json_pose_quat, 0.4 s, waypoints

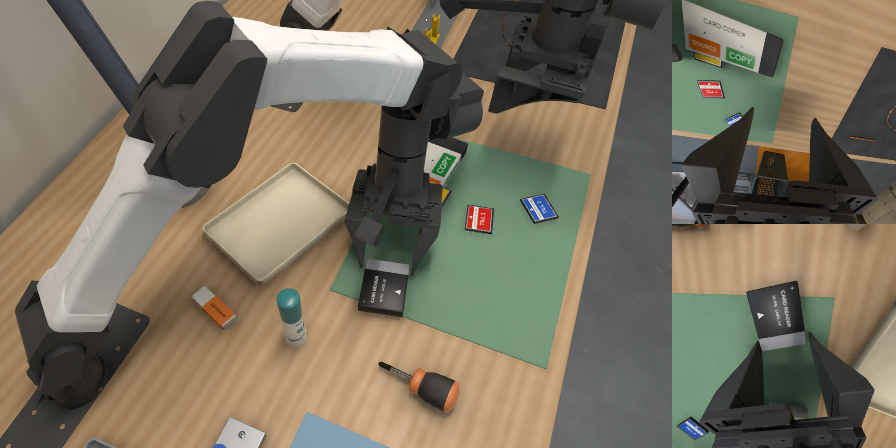R 336 -24 818, 5 -26 -97, -97 -22 1, 62. L 399 239 913, -4 0 -100, 0 100 0, 75. Camera 452 -402 1417, -27 54 -80, 92 40 -3
{"right": {"position": [0.336, -0.024, 0.818], "rotation": [0.087, 0.775, -0.618, 0.098], "gripper": 0.062}, "left": {"position": [0.399, 0.239, 0.913], "rotation": [0.020, -0.002, -1.000, -0.001], "gripper": 0.075}}

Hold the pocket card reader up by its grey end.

{"right": {"position": [0.336, -0.022, 0.822], "rotation": [0.088, 0.780, -0.612, 0.100], "gripper": 0.044}}
